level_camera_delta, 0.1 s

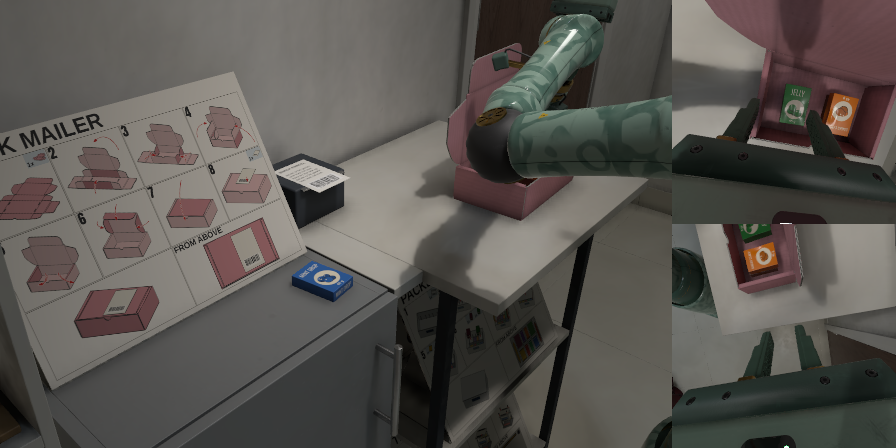R 461 336 1295, -24 93 -28, -76 0 65, 29. L 300 434 1044, -26 94 23, 65 -1 76, 62. Base. Camera 542, 0 49 87, 100 1 0

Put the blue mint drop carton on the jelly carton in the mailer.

R500500500500500500500 L456499453499498500500 B500500500
